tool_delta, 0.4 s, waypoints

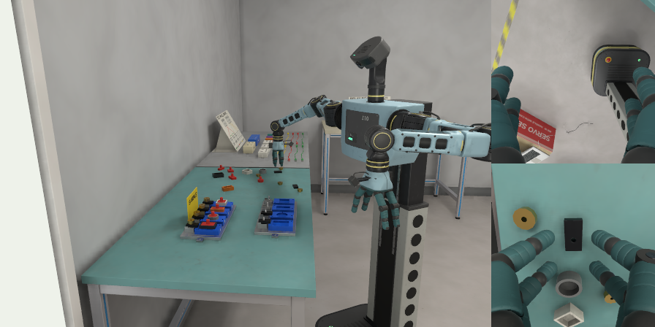R 174 562 2165, 0 100 0, 5 0 -100, 35, tips 19 -25 131, 19 25 131, -19 25 131, -19 -25 131. L 353 421 1008, 0 100 0, -37 0 93, 112, tips 19 66 131, 19 -66 131, -19 -66 131, -19 66 131. Base. Camera 621, -1 25 97, 100 3 0

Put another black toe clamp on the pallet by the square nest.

R500501544500500499499t500500500i500500500m500500500r500501500 L500500500 B500500500
